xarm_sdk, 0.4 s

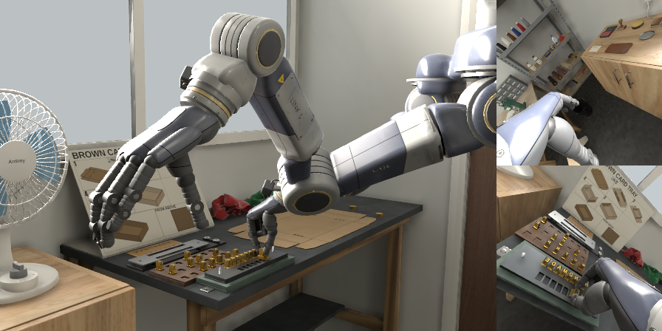R 469 -145 54, 0 0 -100, 84 -54 0, 1, tips 15 35 124, 16 56 125, 6 45 62, -11 43 56, -22 41 51. L 522 457 263, 0 0 -100, -77 -64 0, 96, tips 15 12 123, 21 -106 124, 4 -106 125, -13 -107 122, -28 -104 102. Base. Camera 337 976 406, 15 -98 -13, -99 -15 1
right.set_servo_cartesian([468.9, -145.0, 54.3, -179.8, 0.2, 57.0])
right.set_gripper_position(7)
right.move_thumb(15.2, 34.9, 123.8)
right.move_index(16.1, 56.0, 125.1)
right.move_middle(6.0, 45.4, 62.4)
right.move_ring(-10.5, 43.0, 55.8)
right.move_little(-21.9, 41.3, 51.1)
left.set_servo_cartesian([521.9, 456.5, 263.4, -180.0, 0.1, -50.1])
left.set_gripper_position(850)
left.move_thumb(15.1, 12.0, 123.1)
left.move_index(21.1, -105.6, 124.2)
left.move_middle(4.0, -106.2, 125.3)
left.move_ring(-12.5, -106.9, 121.5)
left.move_little(-28.1, -104.4, 102.2)
base.move(0.0, 0.0, 0.0)

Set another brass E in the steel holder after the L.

right.set_servo_cartesian([468.9, -144.9, 51.6, -179.8, 0.2, 56.5])
right.set_gripper_position(0)
right.move_thumb(16.1, 45.2, 120.8)
right.move_index(17.8, 45.6, 121.2)
right.move_middle(6.0, 45.4, 62.2)
right.move_ring(-10.3, 42.5, 55.9)
right.move_little(-21.2, 40.4, 51.8)
left.set_servo_cartesian([521.7, 456.6, 263.4, -180.0, 0.1, -50.1])
